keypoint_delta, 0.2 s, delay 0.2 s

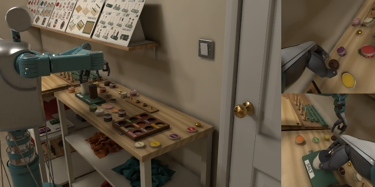R -382 540 1792, -19 98 6, 37 1 93, 33, tips 15 14 125, 15 79 125, 6 44 64. L -289 571 2013, 2 99 -15, -99 0 -14, 35, tips 14 -13 124, 15 -81 126, 6 -44 74. Base. Camera 656, -1 34 94, 100 4 0

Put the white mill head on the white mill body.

R520469471495501487505501514t500490500i500511500m500500506 L500500500t500500500i500500500m500500500
